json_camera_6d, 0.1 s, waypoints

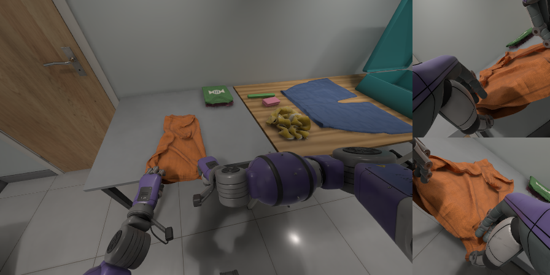R -9 149 514, -10 61 79, -33 -77 55, 24, tips 15 27 125, 21 66 126, 4 67 126, -13 67 122. L -166 161 513, -3 11 99, 2 99 -11, 28, tips 15 -25 124, 21 -68 125, 4 -69 125, -13 -69 122. Base. Head -11 47. Camera 1284, 0 -68 -73
{"right": {"position": [-0.009, 0.149, 0.514], "rotation": [-0.938, 0.205, -0.279, -0.331, -0.766, 0.552], "gripper": 0.024, "thumb": [0.015, 0.027, 0.125], "index": [0.021, 0.066, 0.126], "middle": [0.004, 0.067, 0.126], "ring": [-0.013, 0.067, 0.122]}, "left": {"position": [-0.166, 0.161, 0.513], "rotation": [0.999, -0.016, 0.036, 0.020, 0.994, -0.111], "gripper": 0.028, "thumb": [0.015, -0.025, 0.124], "index": [0.021, -0.068, 0.125], "middle": [0.004, -0.069, 0.125], "ring": [-0.013, -0.069, 0.122]}, "base": [0.000, 0.000, 0.000], "head": [-0.199, 0.821]}

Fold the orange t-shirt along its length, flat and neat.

{"right": {"position": [-0.007, 0.147, 0.508], "rotation": [-0.938, 0.204, -0.280, -0.331, -0.765, 0.552], "gripper": 0.032, "thumb": [0.015, 0.021, 0.125], "index": [0.021, 0.072, 0.126], "middle": [0.004, 0.073, 0.126], "ring": [-0.013, 0.073, 0.122]}, "left": {"position": [-0.167, 0.160, 0.505], "rotation": [0.999, -0.026, 0.025, 0.030, 0.981, -0.189], "gripper": 0.037, "thumb": [0.015, -0.019, 0.124], "index": [0.021, -0.074, 0.125], "middle": [0.004, -0.075, 0.125], "ring": [-0.013, -0.075, 0.122]}, "base": [0.001, 0.000, 0.000], "head": [-0.197, 0.821]}
